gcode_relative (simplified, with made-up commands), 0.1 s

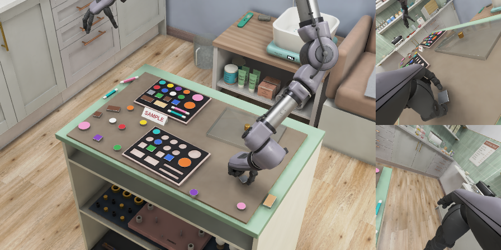R 544 -327 210, 0 0 -100, 100 0 0, 96, tips 15 -12 123, 26 105 124, 5 106 125, -16 106 122, -40 102 103. L 219 472 28, 0 0 -100, -39 92 0, 20, tips 15 -22 124, 23 -71 125, 5 -43 74, -11 -40 66, -27 -37 59. Base. Camera 725 1492 1222, -22 -73 -65, -96 29 0

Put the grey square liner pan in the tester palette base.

T2 G91 G1 X-0.2 Y-0.2 Z-1.1 A0.0 B0.0 C0.0 S13.6
